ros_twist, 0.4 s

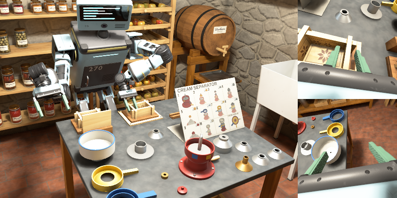R 705 -453 249, 75 12 -65, 15 -99 0, 110. L 520 27 63, 80 0 -60, 0 -100 0, 40. Base. Camera 1888 -671 892, -77 45 -44, 49 87 5

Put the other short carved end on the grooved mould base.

right_twist: {linear: {x: 0.000, y: 0.000, z: 0.000}, angular: {x: 0.00, y: 0.00, z: 0.00}}
right_gripper: {position: 0.110}
left_twist: {linear: {x: -0.055, y: -0.002, z: 0.138}, angular: {x: 0.00, y: 0.00, z: 0.00}}
left_gripper: {position: 0.040}
cmd_vel: {linear: {x: 0.000, y: 0.000}, angular: {z: 0.000}}
